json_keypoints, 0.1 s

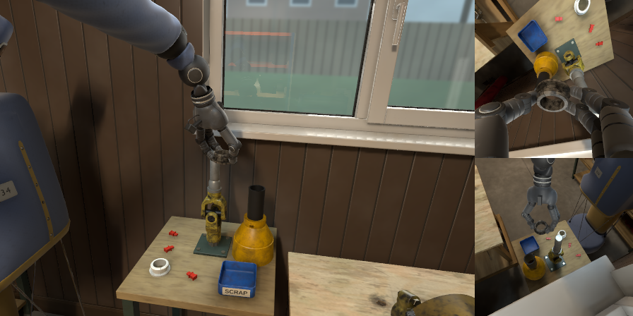R 680 153 1084, 26 33 -91, -77 63 1, 48, tips 0 -38 175, 15 36 178, -15 28 178. Base. Camera 767 -661 1340, -5 95 -31, 100 7 4
{"arm": {"points": [649.5, 113.3, 1192.7, 706.6, 131.7, 1083.4, 653.9, 174.7, 1084.3], "thumb": [0.0, -38.2, 175.3], "index": [15.2, 36.3, 177.7], "middle": [-15.2, 28.4, 177.7]}, "base": [0.0, 0.0, 0.000]}

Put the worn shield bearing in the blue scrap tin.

{"arm": {"points": [667.1, 99.2, 1148.5, 715.5, 116.8, 1036.9, 675.5, 151.9, 1037.8], "thumb": [0.0, -8.2, 165.3], "index": [15.2, 8.8, 169.5], "middle": [-15.2, 1.7, 167.7]}, "base": [-0.1, 0.0, 0.000]}
